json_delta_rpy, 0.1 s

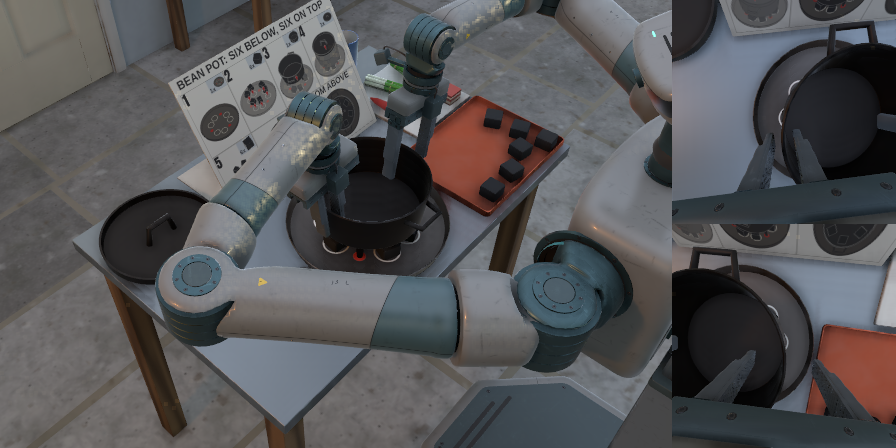R 512 -58 97, 0 13 -99, 0 -99 -13, 92. L 512 159 96, 0 -13 -99, 0 -99 13, 29. Base. Camera -73 797 1040, 45 -50 -74, -74 -67 0

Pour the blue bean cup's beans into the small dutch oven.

{"right": {"position": {"x": 0.0, "y": 0.2, "z": 0.8}, "grip": 0.75}, "left": {"position": {"x": 0.3, "y": 0.0, "z": 1.1}}}
